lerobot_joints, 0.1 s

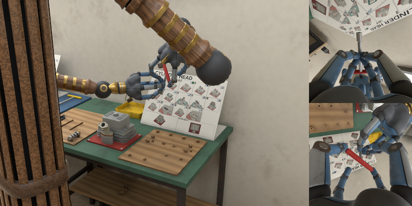R joints 47 48 -95 112 50 -68 0, 611 45 322, 22 51 -84, 38 74 55, 108, tips 0 -64 179, 61 0 179, 0 63 179, -61 0 179. L joints -65 -28 31 100 -136 -17 71, 616 89 258, 91 -42 0, 42 89 -17, 4, tips 0 11 177, 13 -4 176, 2 -13 177, -12 1 177. Torso joints 662. Base. Camera -500 -1137 807, 61 70 -36, 75 -66 0
{"right_j1.pos": 46.6, "right_j2.pos": 47.5, "right_j3.pos": -95.2, "right_j4.pos": 112.3, "right_j5.pos": 50.4, "right_j6.pos": -67.9, "right_j7.pos": -0.3, "right_grip.pos": 55, "right_thumb_x.pos": 0.0, "right_thumb_y.pos": -64.1, "right_thumb_z.pos": 178.8, "right_index_x.pos": 60.7, "right_index_y.pos": 0.0, "right_index_z.pos": 179.0, "right_middle_x.pos": 0.0, "right_middle_y.pos": 63.0, "right_middle_z.pos": 179.1, "right_ring_x.pos": -60.7, "right_ring_y.pos": 0.0, "right_ring_z.pos": 179.0, "left_j1.pos": -64.9, "left_j2.pos": -27.9, "left_j3.pos": 31.4, "left_j4.pos": 99.6, "left_j5.pos": -136.1, "left_j6.pos": -16.6, "left_j7.pos": 71.5, "left_grip.pos": 2, "left_thumb_x.pos": 0.0, "left_thumb_y.pos": 10.9, "left_thumb_z.pos": 177.0, "left_index_x.pos": 12.5, "left_index_y.pos": -3.5, "left_index_z.pos": 176.3, "left_middle_x.pos": 1.5, "left_middle_y.pos": -12.9, "left_middle_z.pos": 177.1, "left_ring_x.pos": -11.7, "left_ring_y.pos": 1.3, "left_ring_z.pos": 176.5, "t1.pos": 662.3, "forward.pos": 0.0, "left.pos": 0.0, "turn_left.pos": 0.0}

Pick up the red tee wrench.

{"right_j1.pos": 46.7, "right_j2.pos": 47.5, "right_j3.pos": -95.2, "right_j4.pos": 112.4, "right_j5.pos": 50.4, "right_j6.pos": -67.9, "right_j7.pos": -0.3, "right_grip.pos": 55, "right_thumb_x.pos": 0.0, "right_thumb_y.pos": -64.1, "right_thumb_z.pos": 178.6, "right_index_x.pos": 55.7, "right_index_y.pos": 0.0, "right_index_z.pos": 179.0, "right_middle_x.pos": 0.0, "right_middle_y.pos": 63.7, "right_middle_z.pos": 178.0, "right_ring_x.pos": -55.7, "right_ring_y.pos": 0.0, "right_ring_z.pos": 179.0, "left_j1.pos": -65.0, "left_j2.pos": -27.9, "left_j3.pos": 31.4, "left_j4.pos": 99.6, "left_j5.pos": -136.1, "left_j6.pos": -16.7, "left_j7.pos": 71.5, "left_grip.pos": 0, "left_thumb_x.pos": 4.0, "left_thumb_y.pos": -3.1, "left_thumb_z.pos": 168.0, "left_index_x.pos": -26.5, "left_index_y.pos": 5.4, "left_index_z.pos": 139.3, "left_middle_x.pos": -14.4, "left_middle_y.pos": 17.0, "left_middle_z.pos": 154.2, "left_ring_x.pos": 17.3, "left_ring_y.pos": -15.7, "left_ring_z.pos": 152.5, "t1.pos": 662.4, "forward.pos": 0.0, "left.pos": 0.0, "turn_left.pos": 0.0}
